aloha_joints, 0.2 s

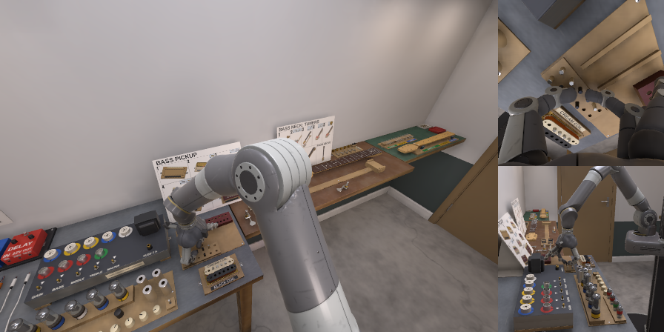R joints -23 32 22 107 -32 51 59, 470 337 22, 3 -1 -100, 95 -30 3, 13, tips 0 -19 158, 30 125 157, 0 17 160, -30 123 158. Torso joints 744. Base. Camera 28 153 744, 81 -4 -58, -5 -100 0
[-0.397, 0.559, 0.380, 1.862, -0.564, 0.894, 1.036, 0.08, 0.000, -0.019, 0.158, 0.030, 0.125, 0.157, 0.000, 0.017, 0.160, -0.030, 0.123, 0.158, 0.744, 0.000, 0.000, 0.000]

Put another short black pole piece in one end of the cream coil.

[-0.397, 0.559, 0.380, 1.862, -0.564, 0.894, 1.036, 0.02, 0.000, -0.015, 0.158, 0.030, 0.125, 0.157, 0.000, 0.012, 0.160, -0.030, 0.125, 0.157, 0.744, 0.000, 0.000, 0.000]
